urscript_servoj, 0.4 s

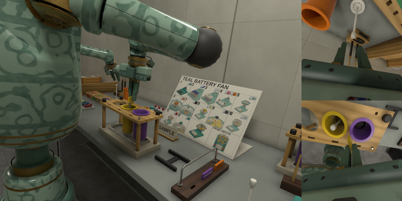R joints 76 37 -84 126 117 -114 -78, 323 -113 213, -8 2 -100, 40 -92 -5, 5. L joints 66 49 -68 59 67 -62 61, 639 508 164, 51 26 -82, -46 89 0, 28. Torso joints 407. Base. Camera -97 -669 395, 66 71 -26, 74 -66 7
servoj([1.3226, 0.6404, -1.4653, 2.2014, 2.0497, -1.9929, -1.3546]) # right
rq_move(244) # right
servoj([1.1481, 0.8608, -1.1878, 1.0251, 1.1764, -1.0837, 1.0656]) # left
rq_move(191) # left
set_torso([0.407])
set_base([0.000, 0.000, 0.0000])

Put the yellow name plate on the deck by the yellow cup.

servoj([1.3043, 0.5725, -1.4601, 2.2029, 2.0469, -2.0444, -1.5711]) # right
rq_move(254) # right
set_base([0.000, 0.000, 0.0003])
